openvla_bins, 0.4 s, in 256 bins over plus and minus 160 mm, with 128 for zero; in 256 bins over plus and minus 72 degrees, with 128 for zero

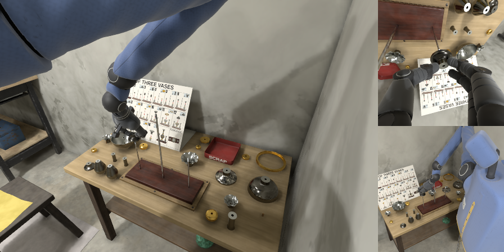R -238 29 932, 2 42 91, -90 -39 19, 19, tips 0 -15 174, 15 23 177, -15 29 178. Base. Camera 1493, -2 -84 -54

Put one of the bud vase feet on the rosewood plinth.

128 135 132 128 128 128 7 128 128 128 128 128 128 128 128 128 128 128 128
